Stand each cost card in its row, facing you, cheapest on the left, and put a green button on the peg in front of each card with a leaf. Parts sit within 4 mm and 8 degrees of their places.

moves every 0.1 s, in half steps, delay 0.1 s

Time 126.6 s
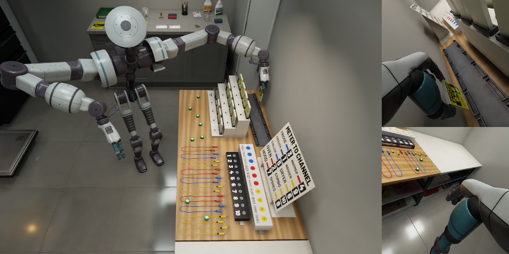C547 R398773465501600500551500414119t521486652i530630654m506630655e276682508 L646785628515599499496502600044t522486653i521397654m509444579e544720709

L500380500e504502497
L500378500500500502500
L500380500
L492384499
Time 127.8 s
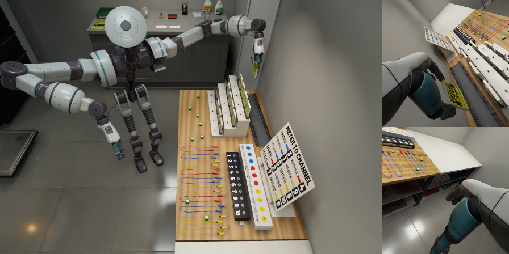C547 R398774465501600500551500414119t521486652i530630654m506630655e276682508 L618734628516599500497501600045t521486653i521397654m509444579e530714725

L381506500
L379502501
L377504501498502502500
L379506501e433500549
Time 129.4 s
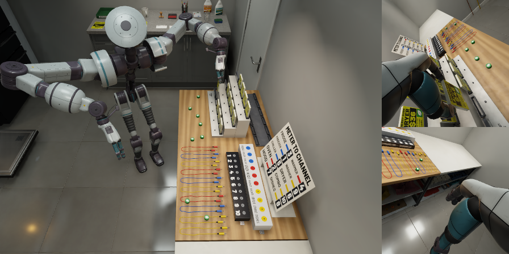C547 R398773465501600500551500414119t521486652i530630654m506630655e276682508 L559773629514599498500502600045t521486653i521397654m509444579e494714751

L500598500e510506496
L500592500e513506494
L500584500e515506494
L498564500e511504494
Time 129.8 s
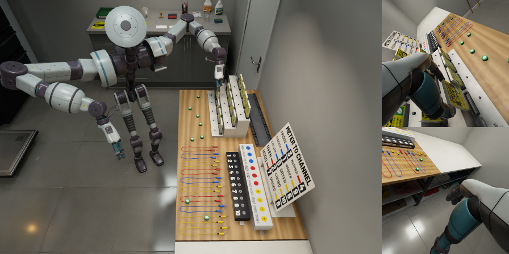C547 R398773465501600500551499414119t521486652i530630654m506630655e276682508 L559792629515599498500502600045t521486653i521397654m509444579e497716749

L498530500e506502497
hold
L500496500
hold
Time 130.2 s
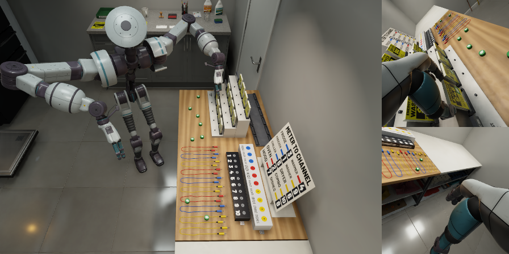C547 R398773465501600500551499414119t521486652i530630654m506630655e276682508 L559798629515599498500502600045t521486653i521397654m509444579e498716749

L500502500
L500506500
L498514502502498500500
L498520502
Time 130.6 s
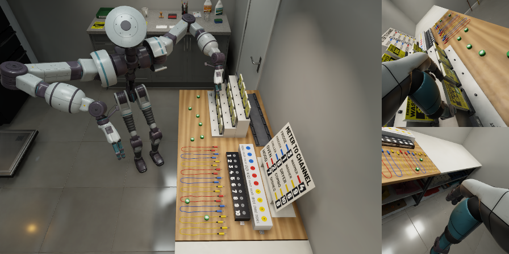C547 R398774465501600500551500414119t521486652i530630654m506630655e276682508 L559800629515599498499502600045t521486653i521397654m509444579e498716749

L498524500
L500522500
L502520500
hold
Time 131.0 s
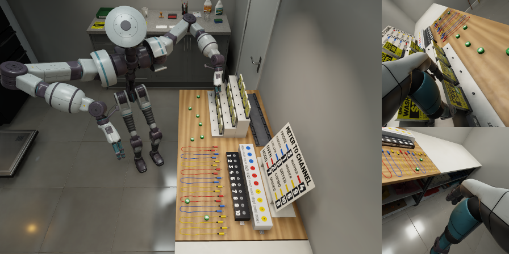C547 R398774465501600500551500414119t521486652i530630654m506630655e276682508 L559804629515599499499501600045t521486653i521397654m509444579e499715748

L500504500
hold
hold
L500500500t500490500i501510500
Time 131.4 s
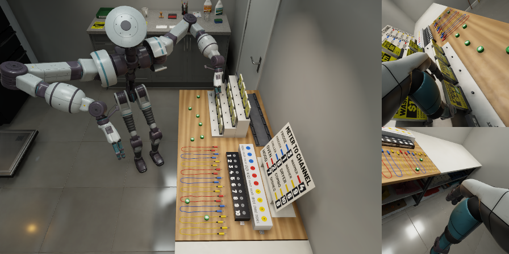C547 R398773465501600500551500414119t521486652i530630654m506630655e276682508 L559805629515599499499501600045t521486653i521397654m509444579e500715748

L500502500t499500500i500501500
Lt500501500i500499500
hold
L500498500t501500500i500499500
L500490500t500501500i500499500
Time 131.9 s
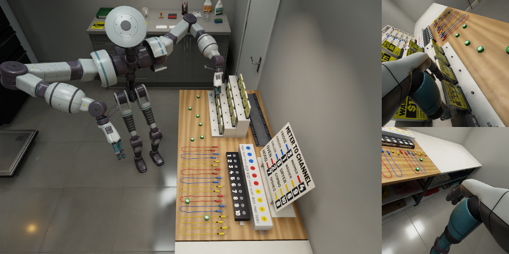C547 R398774465501600500551500414119t521486652i530630654m506630655e276682508 L559805629515599499499501600048t521488653i521395654m509444579e500715748

L500468500t500503500i500497500e489504506
L500448500t500504500i500497500
L498458500t500503500i500498500m500501502
L498482500t500501500m500501507
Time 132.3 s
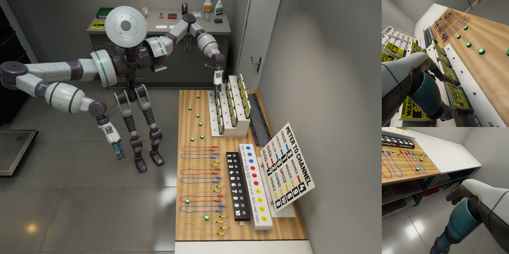C547 R398773465501600500551500414119t521486652i530630654m506630655e276682508 L559798629515599499499501600052t521491653i521392654m509444579e497715749

Li500501500m500500507
Lm500500508
Lm500500507
Lm500501506
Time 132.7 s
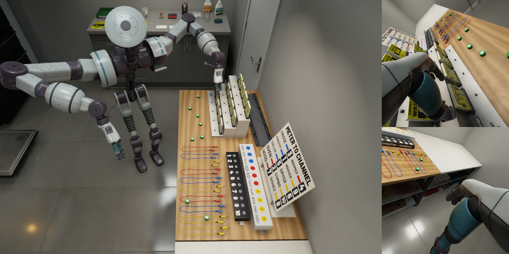C547 R398774465501600500551500414119t521486652i530630654m506630655e276682508 L559798629515599499499501600052t521491653i521393654m509445588e497715749

hold
Lt500502500i501497501m499500506
Lt500509501i503489501m498497525
Lt500517500i506483501m497471551
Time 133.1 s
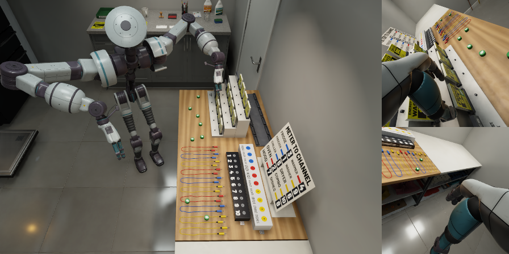C547 R398773465501600500551500414119t521486652i530630654m506630655e276682508 L559797629515599499499501600053t521492653i522391655m508446595e497715749

Lt500518499i507485499m498434555
Lt500514498i505491499m499436537
Li503493498m499455511
Lm500478500
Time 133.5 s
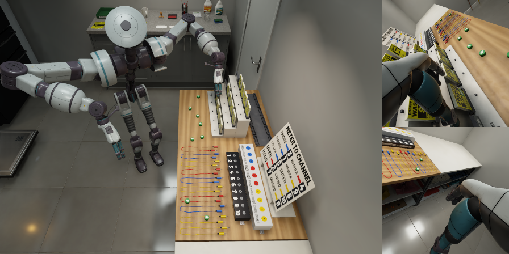C547 R398773465501600500551500414119t521486652i530630654m506630655e276682508 L559798629515599499499501600115t521513652i529373654m506381655e497715749

Li501497499
hold
hold
L481498511498502502500t500494501i500507501m500503500
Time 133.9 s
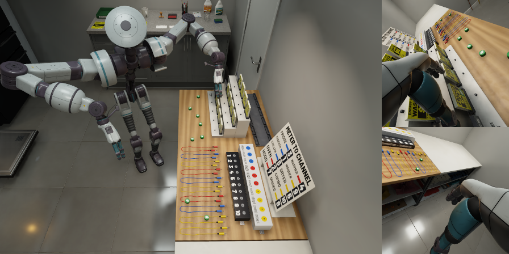C547 R398773465501600500551500414119t521486652i530630654m506630655e276682508 L559798629515599499499501600119t521514652i530370653m506370654e497715749

L463498522499506504500t500490501i500510501m500507500
L446502533499508504500t500488501i500512501m500510500
L441508538499508506500t500489500i500511500m500511500e443508523
L439512540499508508500t500489500i500511500m500511500e441510523
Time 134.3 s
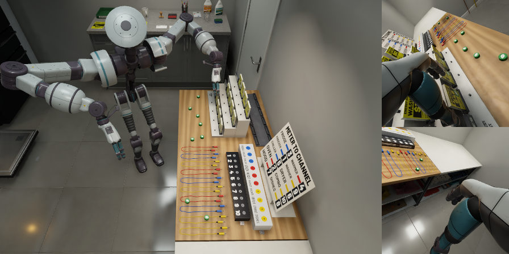C547 R398773465501600500551500414119t521486652i530630654m506630655e276682508 L550798635512599497503502600099t521501653i530383654m506380654e488716753

L441512538499508508500t500489500i500511500m500511500e441510521
L441514538499508508500t500489500i500511500m500511500e442506517
L439516538499508508500t500488500i500511500m500511500e442506515
L441520538499510508500t500489500i500511500m500511500e444508515
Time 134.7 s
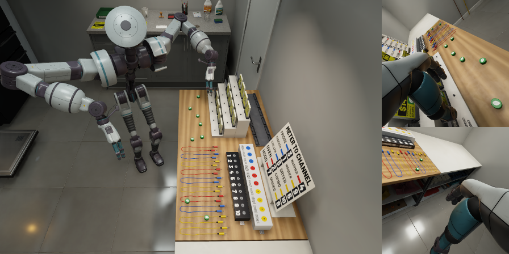C547 R398774465501600500551500414119t521486652i530630654m506630655e276682508 L538801643507600496509503600072t521488653i530397654m506394654e475717758

L443524535499510508500t500490500i500511500m500511500e451510512
L448536532500510510500t500491500i500511500m500511500e463512508
L454542529500510510500t500491500i500506500m500512500e473508506
L461550524t500492500i500504500m500505500e490488500
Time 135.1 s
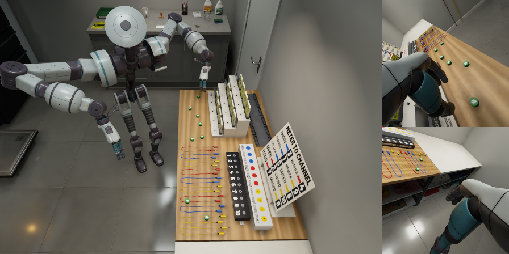C547 R398774465501600500551500414119t521486652i530630654m506630655e276682508 L527807649502600495516505599047t521476653i530410654m506408654e467720760

L471550519t500498500i500503500m500505500e503468495
L478554514t500498500m500503500e519456493
L485554508i500501500m500501500e533462489
L491556505t500492498i500504499m500503499e543468487
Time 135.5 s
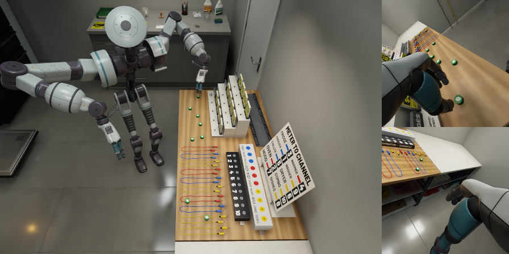C547 R398773465501600500551499414119t521486652i530630654m506630655e276682508 L522818652500600495516505599039t521472653i530413654m506412654e469713759

L494552503t500498500i500501500m500501500e548474484
L498534502t500496500i500503500m500502500
Lt500503501i500499501m500500501
L500500500
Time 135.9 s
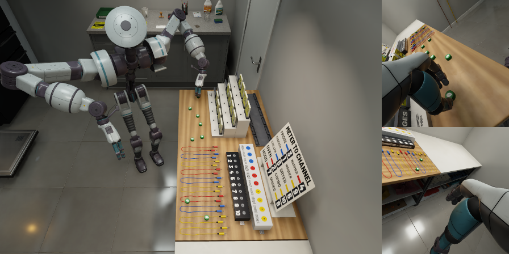C547 R398774465500600500551500414119t521486652i530630654m506630655e276682508 L521825653500600495516505599034t521469653i530415654m506414654e475710757

hold
Lt500501500i500499500
L500510500t500496500i500504500m500504500
L500526498t500495500i500506500m500505500
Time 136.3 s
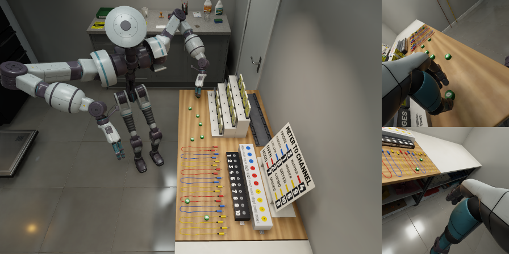C547 R398773465501600500551500414119t521486652i530630654m506630655e276682508 L521825653500600495517505599037t521471653i530414655m506414655e476710757

L500534498t500495500m500506500
L500526498t500496500i500506500m500506500
L498514500t500496500i500506500m500506500
L498506500i500506500m500506500
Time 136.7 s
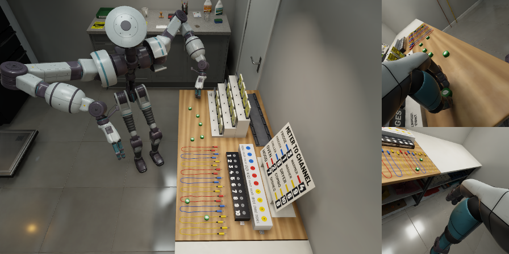C547 R398773465501600500551500414119t521486652i530630654m506630655e276682508 L521831653500600495517505599023t522465653i530422655m506422655e478712756

Lt500501500m500506500
Lt501495499i500504499m500502499
Lt502488497i500507497m500503498
Lt502482495i500509496m500504497
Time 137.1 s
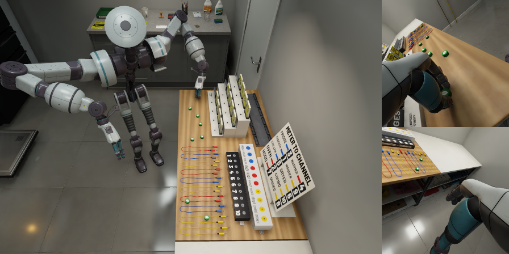C547 R398774465501600500551500414119t521486652i530630654m506630655e276682508 L521831652500600495517504599020t521465653i530425655m506424655e479712756

hold
Lt502482495i500509497m500505498
L502486498t502484496
L502454498
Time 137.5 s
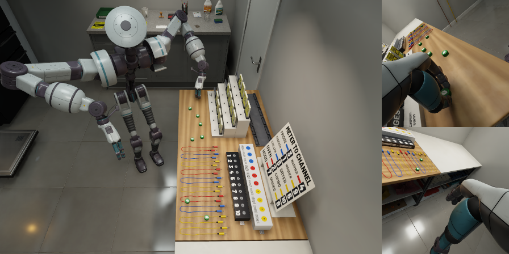C547 R398774465501600500551500414119t521486652i530630654m506630655e276682508 L521830653500600496517504599018t521463653i530425654m505424654e478711756

L510422496t502487497i499508498
L519402493t502489497i499507498m501504498
L535396489t502488497i499508498m501505498
L552400484500496502500t502486496i499509497
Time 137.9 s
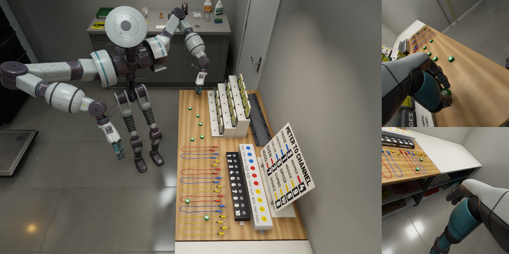C547 R398773465501600500551499414119t521486652i530630654m506630655e276682508 L524812651501600495517504599018t522463653i530425654m506424654e473705757

L570412479500494502500t502484496i499511497m500506498
L583424473500492502500
L592434469500492500500
L596440469500492500500
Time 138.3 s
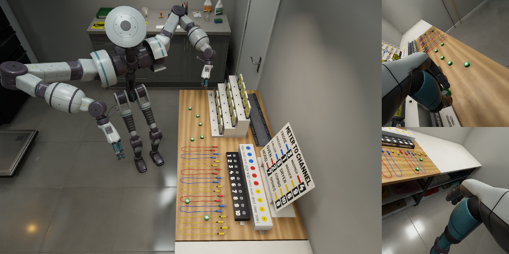C547 R398773465501600500551500414119t521486652i530630654m506630655e276682508 L540796646500600496512504599018t522463653i529425655m505424654e480702754

L598442468498494500500
L596442469498494500500
L598442468500492498500
L596442469500492498500
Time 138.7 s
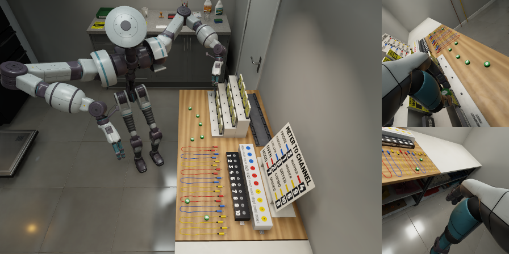C547 R398773465500600500551500414119t521486652i530630654m506630655e276682508 L557786641499600495508505600018t522463653i529425655m505424654e493703749

L596442469500492498500
L596442469500492498500
L594446469500494500500
L592454469500494500500
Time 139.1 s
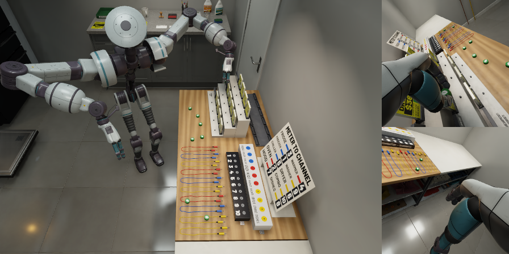C547 R398773465500600500551500414119t521486652i530630654m506630655e276682508 L576774635500600495503505600018t522463653i529425655m505424654e506703742

L577474476500494498500
L554502483
L527516492502498498500
L510512498
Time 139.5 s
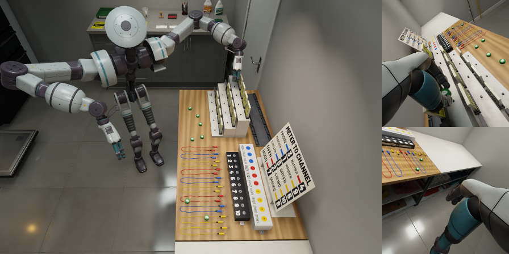C547 R398774465500600500551500414119t521486652i530630654m506630655e276682508 L590771630500600495500505600018t522463653i529425655m505424654e515705737

Lt501486496i500509497m501505498
L498500500t500489497i500507497m501504498
hold
Li500507498
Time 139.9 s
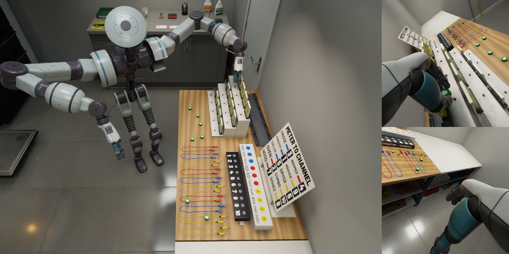C547 R398773465501600500551499414119t521486652i530630654m506630655e276682508 L590772630500600496499504600018t521463653i530425654m506424654e515705737

hold
L500512500498498502500
L500532498497498505500
L500546498497500505500
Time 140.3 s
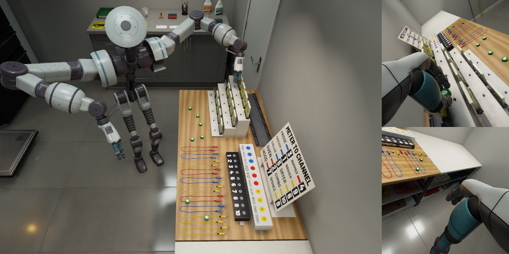C547 R398773465501600500551500414119t521486652i530630654m506630655e276682508 L590774630499600495498505600019t521463653i530425655m506423654e515705737

L502548498
L502540500
L500528500
L500518500
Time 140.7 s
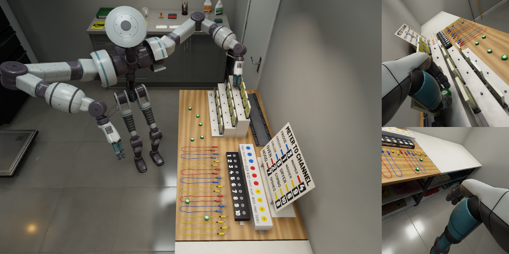C547 R398774465501600500551500414119t521486652i530630654m506630655e276682508 L590782629498600494499506600019t521463653i530425655m506423654e517707736

L500514500
L500512500t502488497
hold
hold
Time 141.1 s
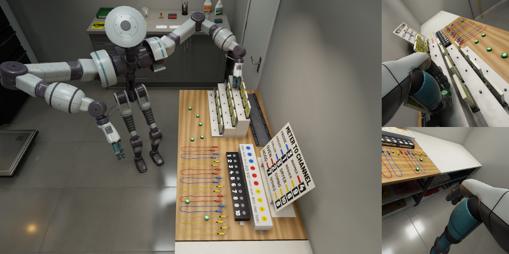C547 R398773465501600500551500414119t521486652i530630654m506630655e276682508 L590785629498600494499506600019t521463653i530425655m506423654e517708736

Lm500504499
hold
L500500500t501491498i499506498m500503499
Lt500497499i500502499m500501499
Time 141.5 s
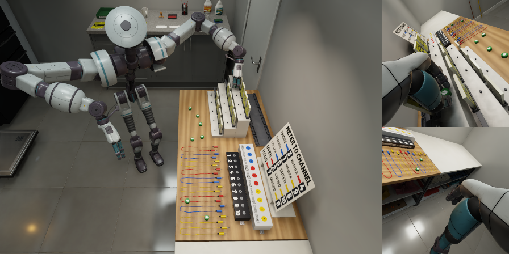C547 R398773465501600500551500414119t521486652i530630654m506630655e276682508 L590785629498600494499506600019t522463653i530425655m506423655e517708736

L500502500t500501500i500499500m500500499
Lm500499500
Lt500501500i500499500m500499500
L500500500t500501500i500499500m500499500
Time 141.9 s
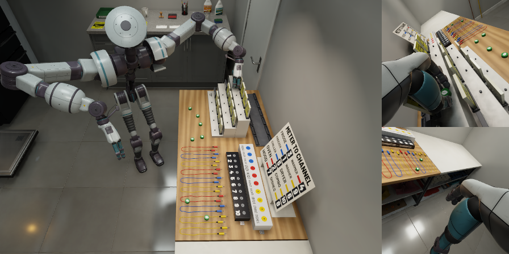C547 R398773465501600500551500414119t521486652i530630654m506630655e276682508 L590785629498600494499506600021t521465653i530423655m506422654e517708736

L500492500t500503500i500497500m500497500
L498466500t500508500i500491500m500492500
L493440497i500491500m500492500
L478434489500502500500t500504500
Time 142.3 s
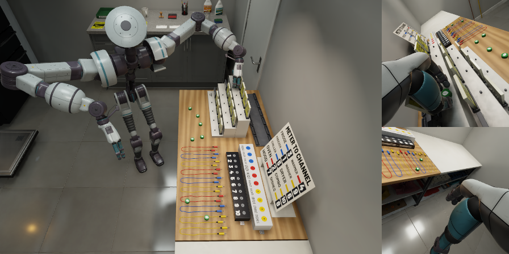C547 R398773465501600500551500414119t521486652i530630654m506630655e276682508 L590779629498600494499506600035t521471653i530416655m506415654e516706736

L458448478500506500500
L434486466500512500500t500499500
L418520456500516500500
L410552453500518500500
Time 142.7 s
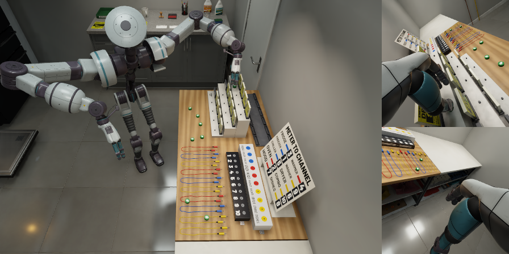C547 R398774465501600500551500414119t521486652i530630654m506630655e276682508 L578774623499600494506506600038t521471653i530413655m506413654e514705738

L410564453500516500500
L412570453500516500500
L410568453500516500500
L410568453500516500500
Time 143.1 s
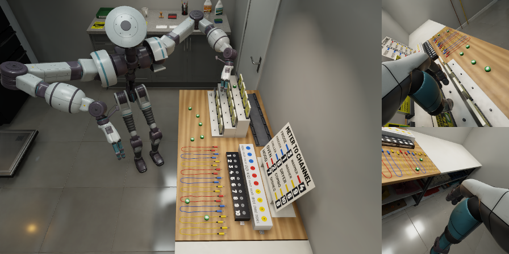C547 R398773465501600500551500414119t521486652i530630654m506630655e276682508 L562786615499600495516505599038t521471653i530413655m506413654e516705736

L410568453500516500500
L412568453500516500500
L412568453500516498500e538514472
L412568453498516498500
